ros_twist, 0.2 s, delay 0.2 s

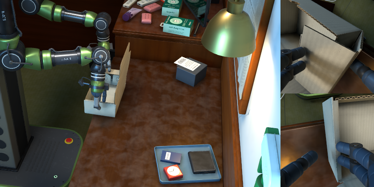R 394 -137 786, 2 22 -98, 5 97 22, 28, tips 0 -23 145, 12 22 147, -12 22 147. L 374 122 780, 22 -66 -72, -19 69 -70, 65, tips 0 42 145, 12 -40 146, -12 -40 146. Base. Camera 697 -1549 1955, -7 79 -61, 99 12 4

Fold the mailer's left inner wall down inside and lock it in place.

right_twist: {linear: {x: 0.000, y: 0.000, z: 0.000}, angular: {x: 0.00, y: 0.00, z: 0.00}}
right_gripper: {position: 0.028}
right_thumb: {thumb_x: 0.000, thumb_y: 0.000, thumb_z: 0.000}
right_index: {index_x: 0.000, index_y: 0.000, index_z: 0.000}
right_middle: {middle_x: 0.000, middle_y: 0.000, middle_z: 0.000}
left_twist: {linear: {x: 0.002, y: -0.022, z: -0.005}, angular: {x: 0.22, y: 0.05, z: 0.02}}
left_gripper: {position: 0.064}
left_thumb: {thumb_x: 0.000, thumb_y: -0.003, thumb_z: 0.005}
left_index: {index_x: 0.000, index_y: 0.000, index_z: 0.000}
left_middle: {middle_x: 0.000, middle_y: 0.000, middle_z: 0.000}
cmd_vel: {linear: {x: 0.000, y: 0.000}, angular: {z: 0.00}}
